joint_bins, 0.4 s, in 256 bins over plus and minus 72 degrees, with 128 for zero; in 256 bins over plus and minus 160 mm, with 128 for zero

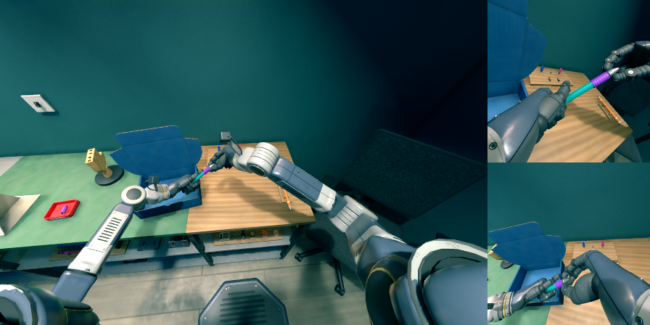R joints 26 49 -69 104 35 -66 87, 498 72 1037, -2 74 -67, 99 -10 -14, 5, tips 15 37 124, 24 60 125, 6 54 124, -10 42 56, -22 42 51. L joints 74 40 -88 86 99 -52 3, 479 121 920, -19 -86 -48, -98 18 6, 0, tips 54 -100 78, 23 -46 56, 6 -43 52, -12 -41 47, -29 -38 49. Torso joints 623. Base. Head -5 48. Camera 112 -6 1483, 67 -6 -74, -9 -100 0

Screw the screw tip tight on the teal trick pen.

98 145 152 105 146 74 191 0 128 129 127 128 127 128 128 127 128 128 128 128 128 128 128 128 128 128 128 128 128 128 0 133 130 129 128 128 129 128 129 128 128 128 130 128 128 130 128 128 128 128 128 128
